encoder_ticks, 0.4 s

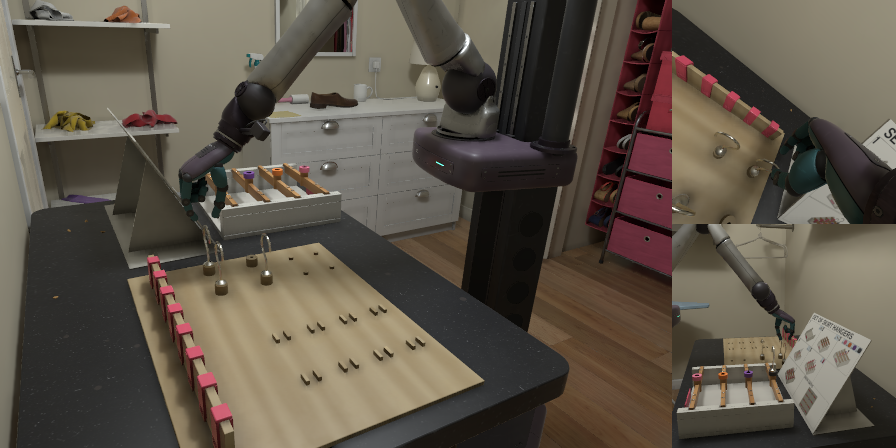R joints -11 45 -11 96 80 12 -82, 636 65 878, 0 0 -100, 98 22 0, 13, tips 15 27 124, 15 67 125, 6 43 74, -10 41 66, -21 40 59. Torso joints 691. Base. Camera 649 987 1223, -27 -89 -37, -96 28 3
1920,2560,1923,3141,2957,2181,1113,13,15,27,124,15,67,125,6,43,74,-10,41,66,-21,40,59,691,0,0,2048

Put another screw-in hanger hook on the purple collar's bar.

1983,2588,2009,3139,3081,2131,950,13,15,27,124,15,67,125,6,43,73,-10,41,65,-21,40,59,691,0,0,2048
